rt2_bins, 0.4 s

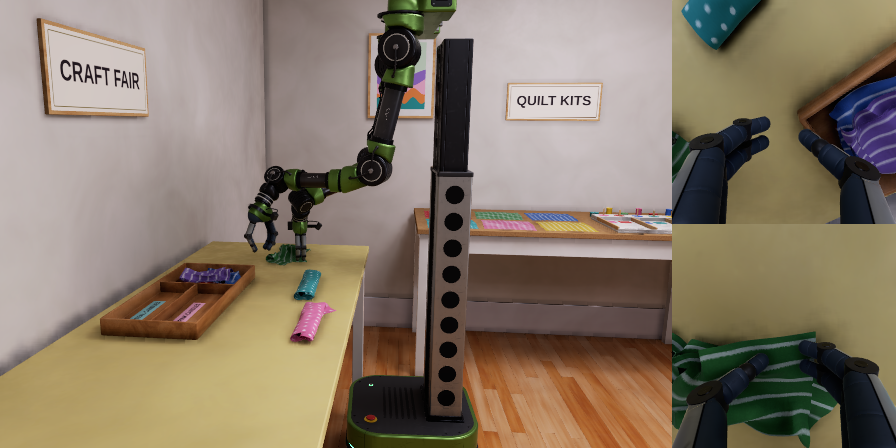R 434 -65 820, 0 0 -100, -21 98 0, 33, tips 0 -26 146, 12 24 147, -12 24 147. L 536 178 907, 0 0 -100, 71 71 0, 31, tips 0 25 146, 12 -23 146, -12 -23 146. Base. Camera 159 2000 1326, 7 -98 -18, -100 -7 1

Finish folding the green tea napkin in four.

0 128 129 127 128 128 128 189 128 128 128 128 129 128 128 128 128 128 128 128 128 128 128 193 128 128 128 128 128 128 128 128 128 128 128 128
